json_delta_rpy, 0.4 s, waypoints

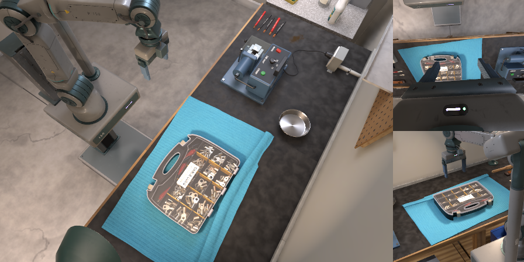R 380 175 441, -1 -1 -100, -3 100 -1, 93. Camera 793 -205 1124, -22 34 -91, 83 55 1

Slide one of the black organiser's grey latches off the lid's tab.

{"arm": {"position": {"x": 55.3, "y": 4.9, "z": -62.9}, "rotation": {"roll": -4.4, "pitch": 6.4, "yaw": 13.2}, "grip": 0.62}}
